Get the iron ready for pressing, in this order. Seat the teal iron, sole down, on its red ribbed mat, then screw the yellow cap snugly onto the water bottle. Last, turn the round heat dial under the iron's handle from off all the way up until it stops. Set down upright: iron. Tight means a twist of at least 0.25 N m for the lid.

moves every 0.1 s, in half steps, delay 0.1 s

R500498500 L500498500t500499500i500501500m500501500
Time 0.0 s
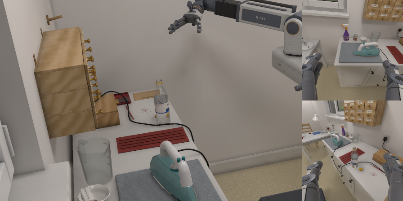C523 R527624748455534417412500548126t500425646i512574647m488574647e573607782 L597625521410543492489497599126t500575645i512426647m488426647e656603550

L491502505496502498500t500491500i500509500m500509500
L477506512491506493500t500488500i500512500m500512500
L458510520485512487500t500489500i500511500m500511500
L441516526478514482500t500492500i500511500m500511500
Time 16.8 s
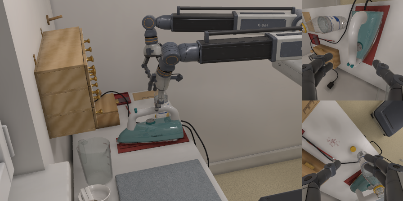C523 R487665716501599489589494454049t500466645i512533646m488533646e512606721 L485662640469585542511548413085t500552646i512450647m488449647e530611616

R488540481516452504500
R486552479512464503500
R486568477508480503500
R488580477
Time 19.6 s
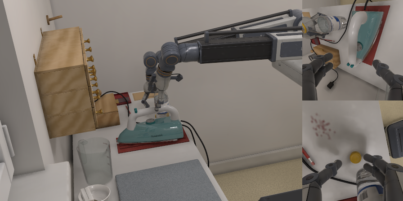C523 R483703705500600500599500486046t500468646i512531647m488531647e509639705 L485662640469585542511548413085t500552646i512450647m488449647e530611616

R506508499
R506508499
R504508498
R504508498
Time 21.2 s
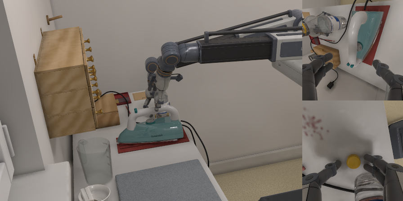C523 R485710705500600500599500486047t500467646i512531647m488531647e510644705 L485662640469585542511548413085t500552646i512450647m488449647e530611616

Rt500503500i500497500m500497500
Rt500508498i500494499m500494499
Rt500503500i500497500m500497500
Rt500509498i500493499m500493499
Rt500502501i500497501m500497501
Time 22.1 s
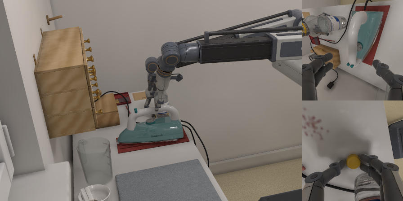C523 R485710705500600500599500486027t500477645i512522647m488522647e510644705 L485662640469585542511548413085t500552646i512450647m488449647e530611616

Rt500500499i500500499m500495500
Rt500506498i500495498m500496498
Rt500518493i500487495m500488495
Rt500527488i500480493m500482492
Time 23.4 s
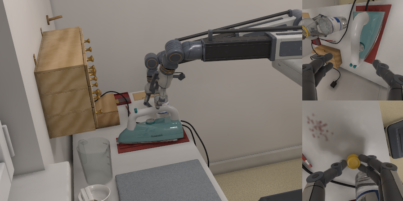C523 R484703706500600500599500486021t500480645i512520646m488518646e509639706 L487661643464584540506545411085t500552646i512450647m488449647e534610620

R500402504 L532484543488506519500
R502396502500498500500 L537488550486508523500
R502394502t500525489i500479492m500481493 L541492554485510527500
R502394500t500526487i500478491m500480492 L543498556485510527500
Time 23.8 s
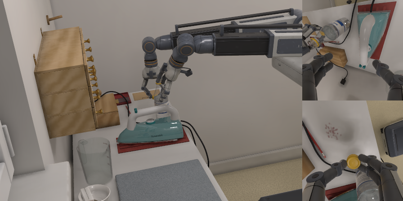C523 R484684707500600500599500486021t500480645i512520646m488518646e509622707 L494658652454582535495537407085t500552646i512450647m488449647e547610630

R502394500t500527486i500477490m500479491 L543504556485508527500
R502394500 L539512552485508527500
R502396496t500527487 L536516548486508525500
R510406475 L534518543488508521500
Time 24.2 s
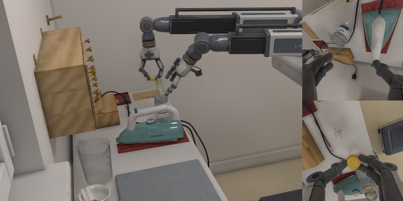C523 R484661708500600500599500487021t500481644i512520646m488518646e509603708 L502659664440575530482524405085t500552646i512450647m488449647e563614643

R521424452 L530520539490506519500
R526454434 L527520533490506519500
R527482428 L525520529490506517500
R524496436 L522520526492506515500
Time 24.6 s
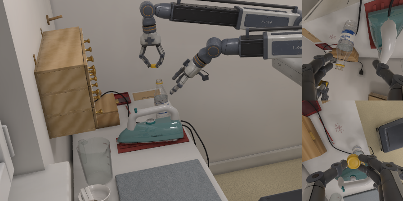C523 R487645699500600500599500487021t500481644i512520646m488518646e512589700 L508664673431567527475512404085t500552646i512450647m488449647e575622651

R521498452 L518516524493504513500
R513498473 L516514520493504511500
R505496492498500500500 L515512515495504510500
L511510513495502508500
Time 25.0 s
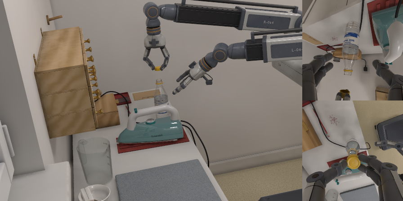C523 R491645688500600500599500486021t500481644i512520646m488518646e515589691 L512668678425561526470504405085t500552646i512450647m488449647e581628655

R502498500 L509506511497502506500
hold
L504498500500500502500
hold
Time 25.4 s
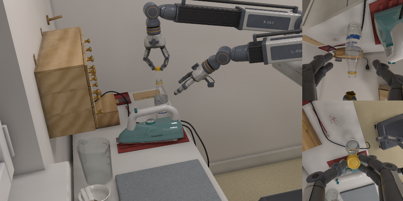C523 R491645688500600500599500487021t500481644i512520646m488518646e515589691 L513670681423559526468501405085t500552646i512450647m488449647e584631657

hold
R502498500 L485508505
R502500500 L467520509
R500502500 L452532514498500498500
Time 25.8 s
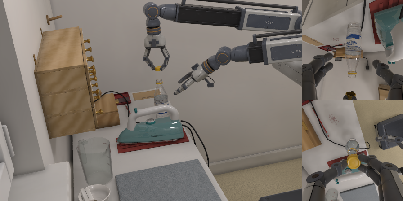C523 R491645688500600500599500487021t500481644i512520646m488518646e515589691 L512671681423558526469500405085t500552646i512450647m488449647e583631657

R500502500 L446538517
R502502500 L446538517
R502502500 L452534516t500495500i500503500m500503500
R502502500 L460530514i500504500m500504500
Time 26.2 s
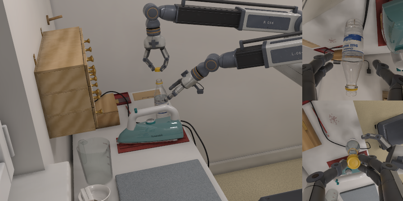C523 R490646688500600500599500487021t500481644i512520646m488518646e515590691 L500679684424559525469500405085t500552646i512450647m488449647e570638661

R502502500 L467524511m500504500
R502502500 L475516508t500497500i500501500m500502500
R502502498 L483512506t500489500i500507500m500507500
R502502498 Lt500498500i500504500m500505500
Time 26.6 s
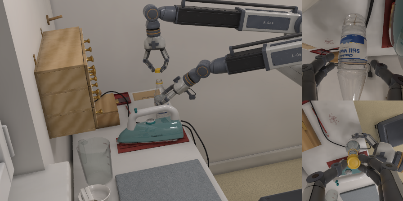C523 R490647688500600500599500487021t500481644i512520646m488518646e515591691 L492685687424559525469500405077t500547646i512453647m488453647e562643664

R502502500 L500498500t500499500i500504500m500505500
R502500500 Lt500496500i500505500m500505500
R502500500 Lt500496500m500505500
R502502500 Lt500495500i500505500m500505500
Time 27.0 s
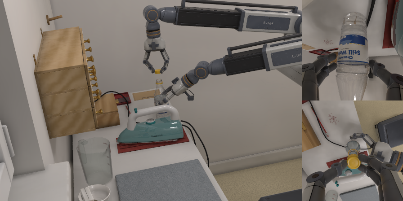C523 R490649688500600500599500487021t500481644i512520646m488518646e515592691 L491686687424559525469500405066t500542646i512458647m488459647e561644664

R502502500 Lt500500499i500505500m500505500
R502500500 Li500500499m500505500
R502500500 Lm500505500
Lt500490499i500507499m500506499
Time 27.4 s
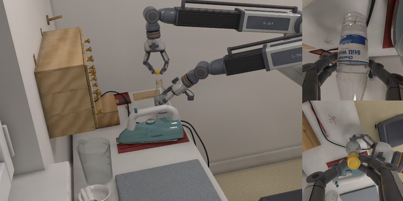C523 R490650688500600500599500487021t500481644i512520646m488518646e515593691 L491686687424559525469500405060t500540645i512462647m488464647e561644664

R502498498 Lt500478496i500516498m500514497
Lt500468491i500524495m500522494
Lt500469491i500524495m500523494
Lt500469490i500526494m500525493
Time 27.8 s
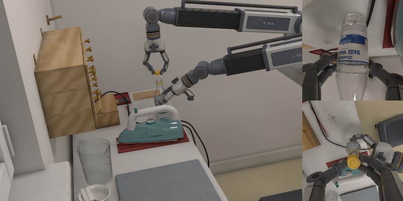C523 R490650688500600500599500487021t500481644i512520646m488518646e515593691 L491686687424559525469500405055t500537645i512463646m488466647e561644664

R502502500 Lt500469491
R502506500
R504508500
R504508498
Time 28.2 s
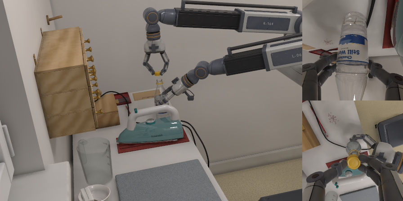C523 R490651688500600500599500487021t500481644i512520646m488518646e515594691 L491686687424559525469500405055t500536645i512463646m488466647e561644664

R502508498i500476489
R502508498
R504508500
R504508500
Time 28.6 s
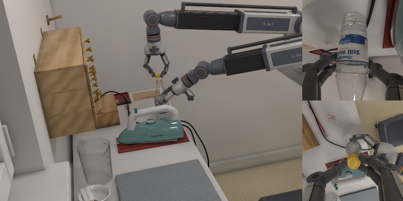C523 R490653688500600500599500487021t500481644i512520646m488518646e515596691 L491686687424559525469500405055t500536645i512463646m488466647e561644664

R502508500
R502508500
R502508500
R502508500
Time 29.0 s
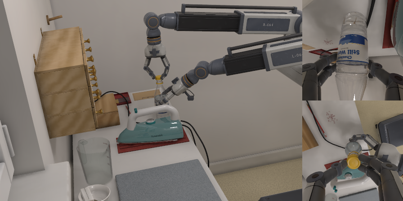C523 R490656688500600500599500487021t500481644i512520646m488518646e515598691 L491686687424559525469500405055t500536645i512463646m488466647e561644664

R502508500
R504510500
R502496500
Rt500527487i500477491
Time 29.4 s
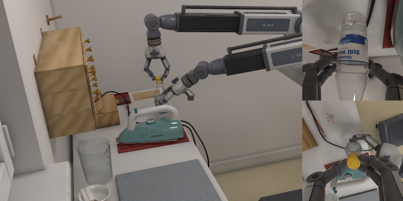C523 R490657688500600500599500487021t500480645i512519645m488518646e515600691 L491686687424559525469500405055t500536645i512463646m488466647e561644664

hold
hold
hold
hold
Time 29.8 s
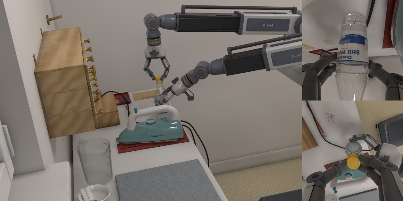C523 R490657688500600500599500487021t500480645i512520645m488518646e515599691 L491686687424559525469500405055t500536645i512463646m488466647e561644664

R504490498
R504484498
R502482500
R502484500
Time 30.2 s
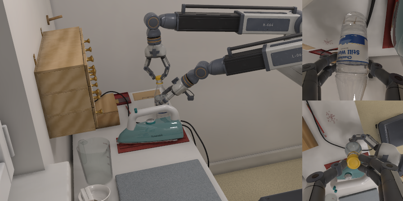C523 R490656688500600500599500487021t500480645i512520646m488518646e515598691 L491686687424559525469500405055t500536645i512463646m488466647e561644664

R502488500
hold
hold
hold
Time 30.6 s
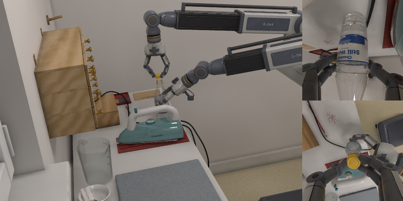C523 R490654688500600500599500487021t500480645i512520646m488518646e515597691 L491686687424559525469500405055t500536645i512463646m488466647e561644664

hold
R504500500
R506502501
R504506500
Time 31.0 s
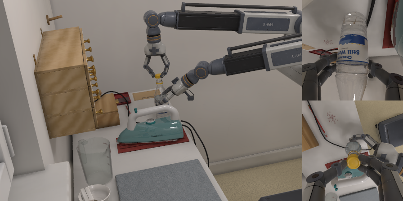C523 R490654688500600500599500487021t500480645i512520646m488518646e515597691 L491686687424559525469500405055t500536645i512463646m488466647e561644664

R504508498
R502508498
R502508500
R502508500
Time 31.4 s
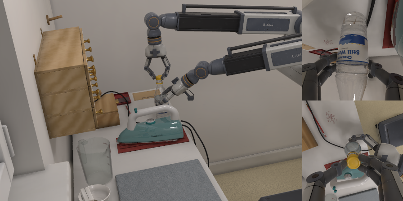C523 R490656688500600500599500487021t500480645i512520646m488518646e515599691 L491686687424559525469500405055t500536645i512463646m488466647e561644664

R504508500
R504508500
R502508500
R502510500
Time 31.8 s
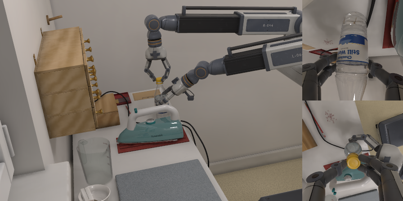C523 R490658688500600500599500487021t500481645i512520646m488518646e516601691 L491686687424560525469500405055t500536645i512463646m488466647e561644664

R502496500
hold
hold
hold
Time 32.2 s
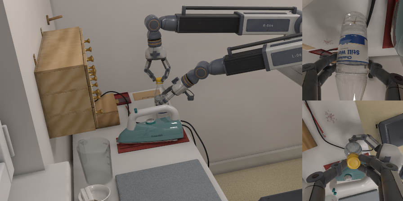C523 R490658688500600500599500486021t500481645i512520646m488518646e515601691 L491686687424559525469500405055t500536645i512463646m488466647e561644664

hold
hold
R504498500500506500500
R504498500500528500500
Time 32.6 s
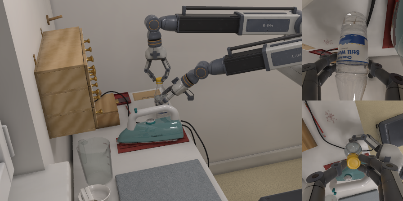C523 R490658688500600500599500486021t500481645i512520646m488518646e516601691 L491686687424559525469500405055t500536645i512463646m488466647e561644664

R502500500500552500500
R502500500500576500500
R502500502500594498500
R502500502498602498500
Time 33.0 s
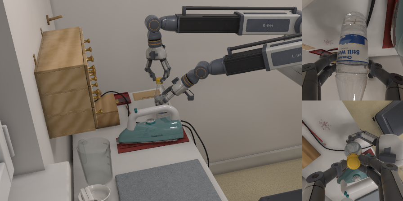C523 R490659688500600500588500452021t500481645i512520646m488518646e516601691 L491686687424560525468500405055t500536645i512463646m488466647e561644664

R502500502500604500500
R504498502500604500500
R504500500500604500500
R504500500500604500500
